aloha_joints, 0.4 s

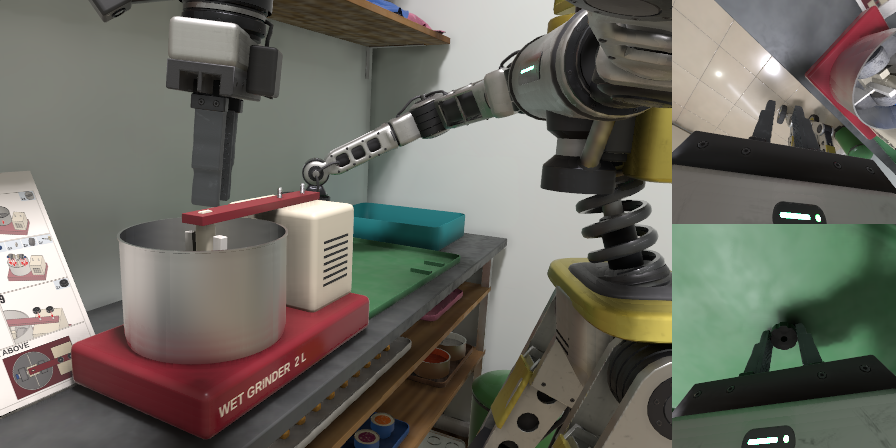R joints 71 59 -99 68 -90 63 2, 466 -443 20, 0 0 -100, 13 -99 0, 33. L joints 99 69 -86 108 -87 97 45, 421 330 291, 9 1 -100, 10 -100 0, 25. Torso joints 424. Base. Camera 269 735 348, 12 -97 -20, -99 -13 3
[1.734, 1.208, -1.497, 1.888, -1.512, 1.700, 0.783, 0.23, 1.236, 1.030, -1.723, 1.192, -1.576, 1.100, 0.042, 0.30, 0.424, 0.000, 0.000, 0.000]

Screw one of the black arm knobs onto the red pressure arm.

[1.733, 1.208, -1.497, 1.887, -1.512, 1.700, 0.783, 0.23, 1.297, 1.069, -1.711, 1.282, -1.596, 1.172, 0.016, 0.21, 0.424, 0.000, 0.000, 0.000]
